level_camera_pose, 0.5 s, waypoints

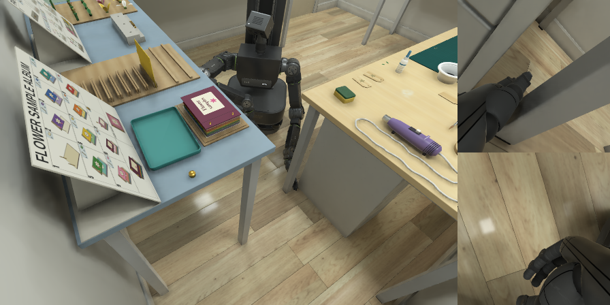R 182 1103 1101, 72 57 -40, -50 82 27, 18, tips 13 24 105, 20 55 105, 5 55 105, -8 34 56, -18 33 50. L 353 1291 850, -70 16 -70, -70 -36 62, 25, tips 47 -87 62, 22 -120 81, 4 -129 86, -15 -121 82, -33 -104 70. Base. Camera 1368, 1 77 64, 100 -1 0
R546776525572557460450582527018t500500500i500500500m500500500r500500500l500500500 L588823463430516430430464562025t500500500i500500500m500500500r500500500l500500500 B500500500

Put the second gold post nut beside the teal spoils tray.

R546776525572557460450582528018i500500499l499500500 L586823470430515430430464562024t501500500m500500499r500501500l499500499
